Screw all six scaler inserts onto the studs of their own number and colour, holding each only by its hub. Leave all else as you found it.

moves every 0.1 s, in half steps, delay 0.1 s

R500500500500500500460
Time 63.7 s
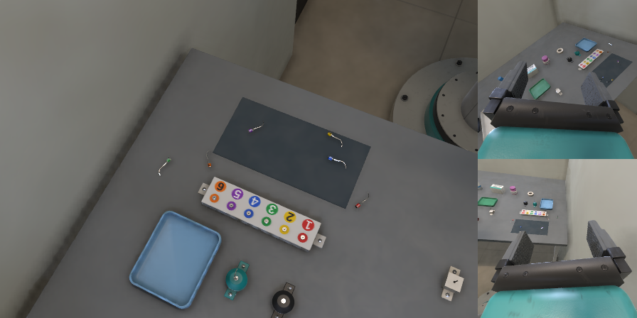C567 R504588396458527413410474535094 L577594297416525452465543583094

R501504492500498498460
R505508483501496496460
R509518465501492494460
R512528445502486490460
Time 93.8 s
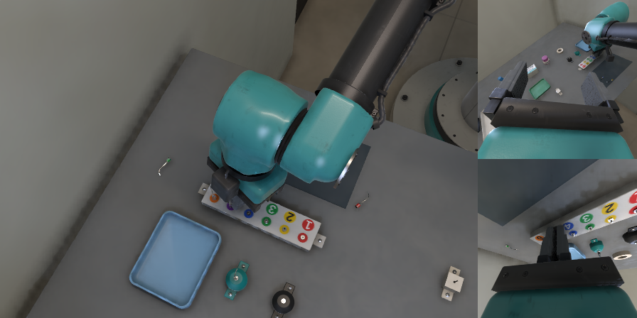C567 R491662304484598487565501424004 L577594297416525452465543583094

hold
hold
R500492500500500500510
R500492500500500500508
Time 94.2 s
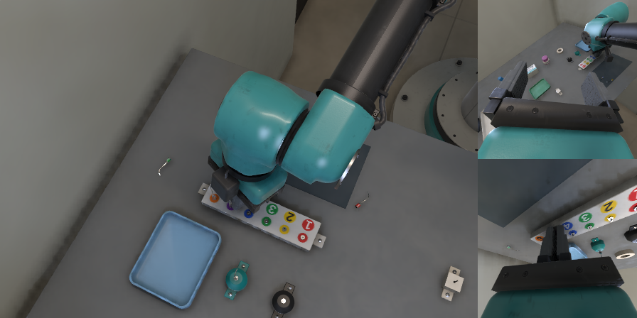C567 R491662304484598487564500423004 L577594297416525452465543583094

hold
R500502500
hold
hold
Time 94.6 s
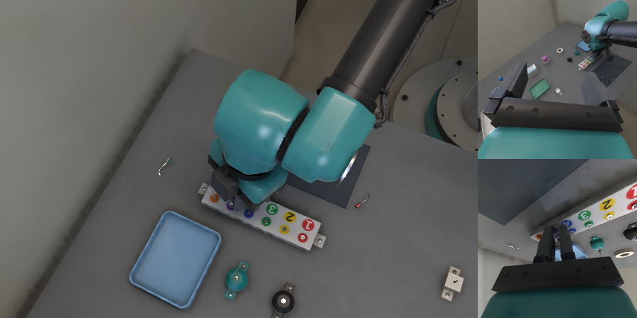C567 R491661304484598487564500423012 L577594297416525452465543583094

hold
R502498500 L509496498
R504496503 L518494493
R507490505 L532496490500500502500
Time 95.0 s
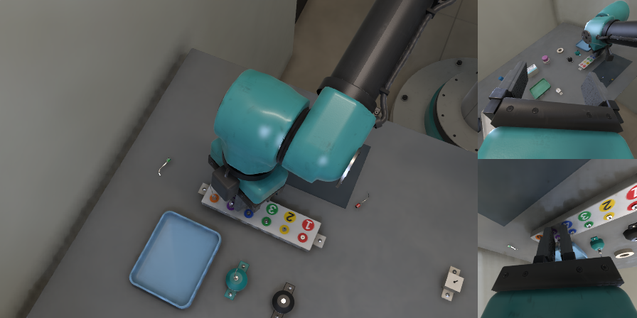C567 R492660304484598487564500423012 L579594297416525452465543583094

R509484508 L543498488
R511472508502496500500 L547498486
R511468508506492503500 L543502486
R515466509511482506500 L534506490500500498500
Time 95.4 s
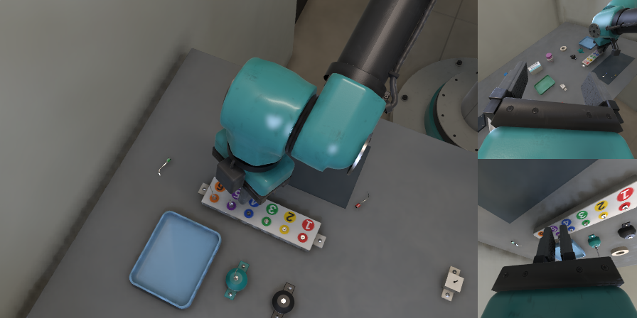C567 R493656306484598488566501425012 L588593294416524452465543583094

R520470512517470507500 L523506494
R526478515524456511500 L513504498
R531484520532444514520
R535490521536440513500
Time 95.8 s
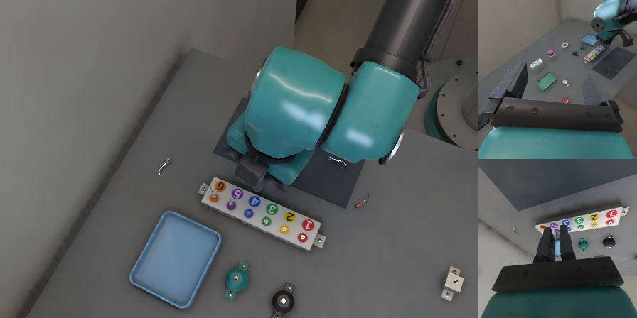C567 R498650309479598498583517446012 L592594293416525452465543583094

R535490519539438511500
R533494518539436511500
R535496519537436509500
R535500521537438507500
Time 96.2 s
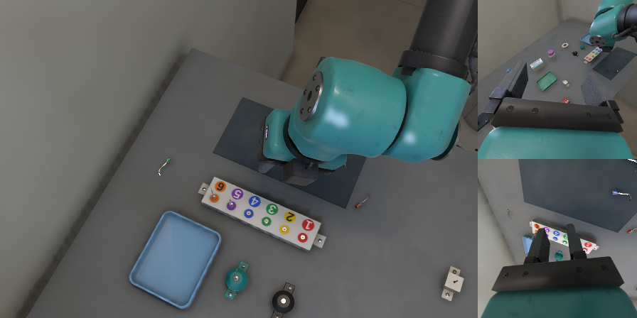C567 R506648313468594513594533498032 L592594293416525452465543583094

R533502518539438507500
R534504516539436507500
R534506516540438505500
R533508518542438504500
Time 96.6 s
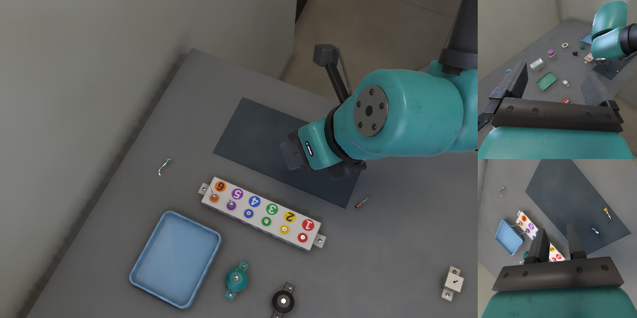C567 R513649317455587521580530551032 L592594293416525452465543583094

R534512516542440502500
R532516514536446501500
R526520513530454502500
R519524510524464500500
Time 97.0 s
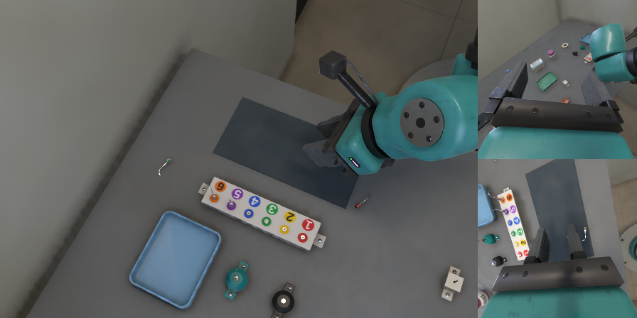C567 R521652320444579523549510586032 L592594293416525452465543583094

R513524507516476499500
R507520503508488500500
R502514502
R500508500
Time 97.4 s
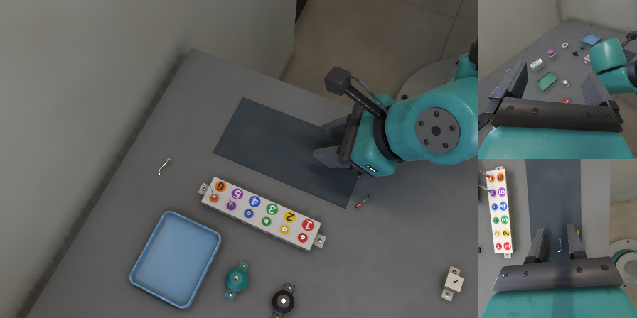C567 R523656322440577522535500594032 L592594293416525452465543583094

R500502500
hold
hold
R498506498500496500490
R498514498500492500500
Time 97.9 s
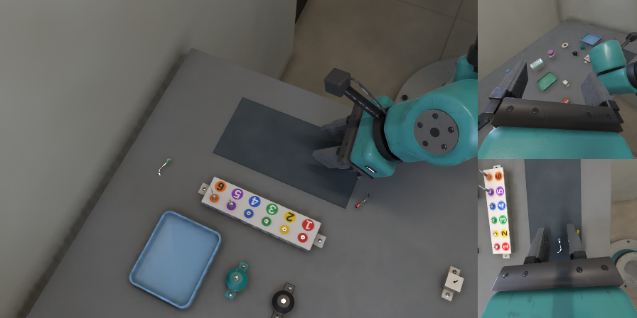C567 R523657322440577522535500594032 L592594293416525452465543583094

R496520497500488500500
R496522497500488500500
R498518498500492500500
R498514500500496500500
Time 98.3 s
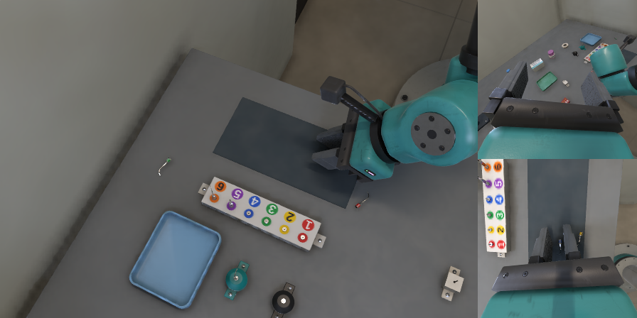C567 R522661321438577518528500596022 L592594293416525452465543583094

R498512500
R500508500
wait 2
R500504502
R500502502500500500478
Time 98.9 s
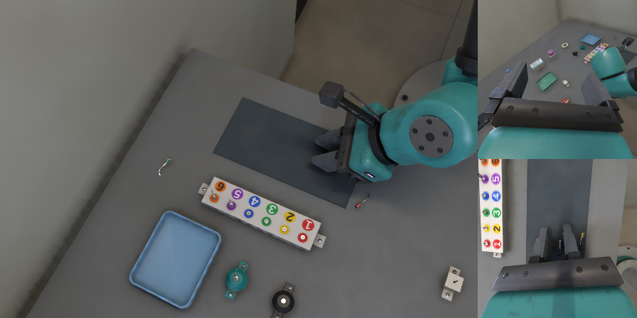C567 R522662321438577517526500597022 L592594293416525452465543583094

hold
hold
hold
hold
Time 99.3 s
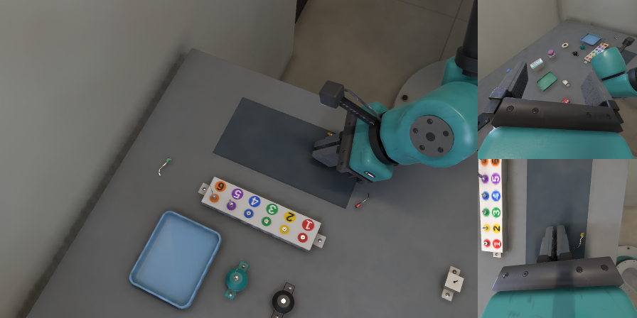C567 R522662321438576517526500597004 L592594293416525452465543583094

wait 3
R500496500
R500490500500498500500
R500480498500492498500
R501474494500484498500
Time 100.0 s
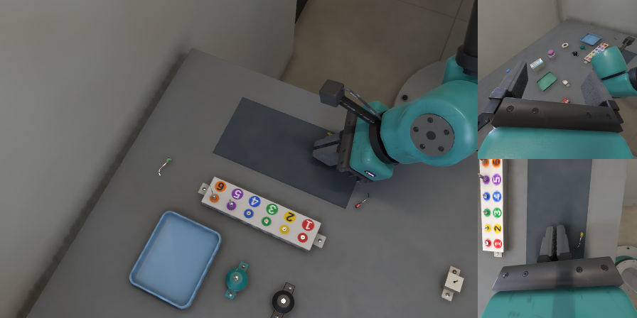C567 R522661321438577516526500597004 L592594293416525452465543583094

R502474488499468496500
R503478482499452494500
R508488477500440492500
R513500476500434492500
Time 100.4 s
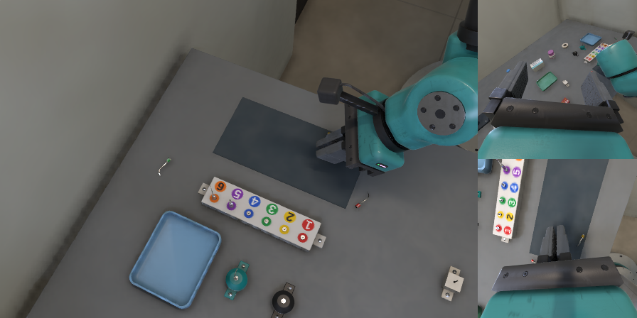C567 R523656319438578502502499600004 L592594293416525452465543583094

R512512480500440492500
R511522486501452494500
R508524491501470496500
R503524496498486498500
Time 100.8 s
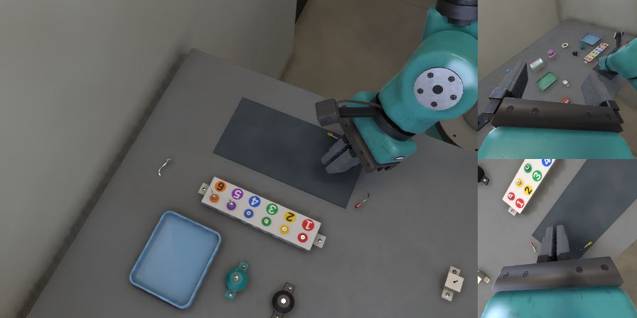C567 R525658314446581478461499592004 L592594293416525452465543583094

R500522498498494498500
R500518500
R500510500
R500504500
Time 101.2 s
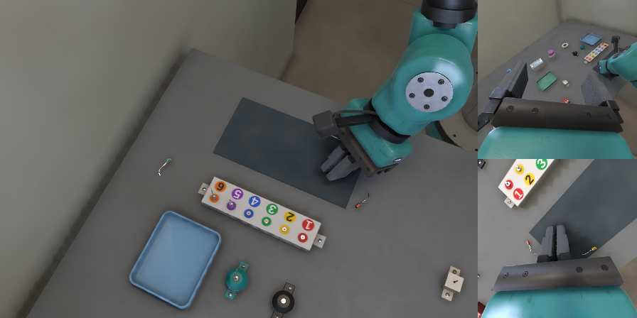C567 R525663314449582474454500589004 L592594293416525452465543583094

R500506500
hold
hold
R500502500
R500500500502500500518
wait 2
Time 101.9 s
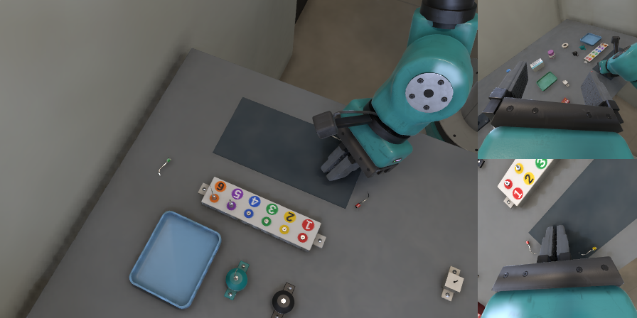C567 R525663314449582474454500589005 L592594293416525452465543583094

hold
hold
hold
R500494500500500502500
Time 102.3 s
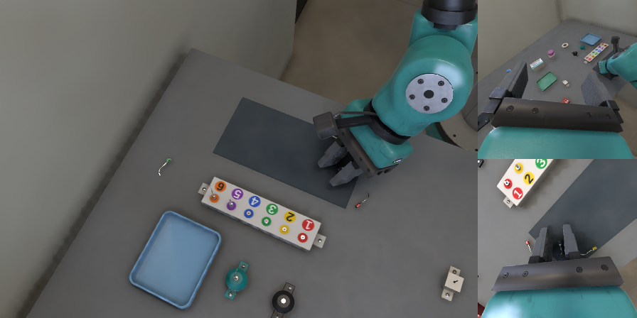C567 R525663314449582474454500589022 L592594293416525452465543583094

R500488502499500504500
R499480504500502512500
R499476506498502524510
R499474506491502535500
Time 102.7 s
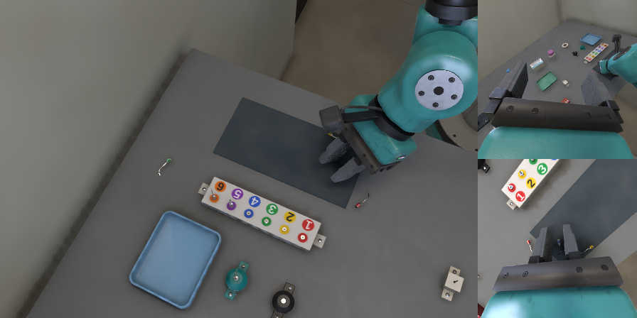C567 R525659314443578474455497589022 L592594293416525452465543583094

R499478506486502544500
R504486501478498543500
R509494498473496536500
R511502498477494526500
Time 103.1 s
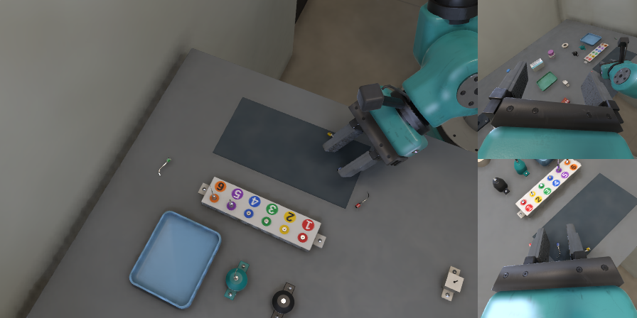C567 R526655315423554466456495590032 L592594293416525452465543583094

R506504499483496515500
R502504500491498506500
hold
hold
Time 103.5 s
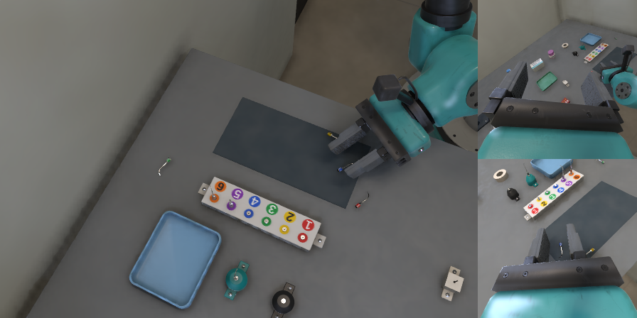C567 R527656315419542459455500589032 L592594293416525452465543583094

hold
R500506500500496500490
R500512498500490500500
R500518498500488500500
R500522498500488500500
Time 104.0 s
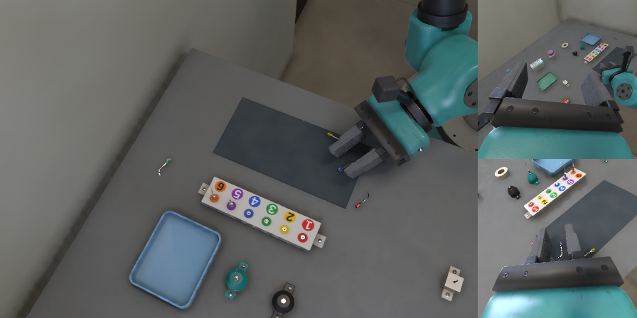C567 R527657314421542456451500587023 L592594293416525452465543583094

R500520498500490500500
R500514500
R500512500
R500508500
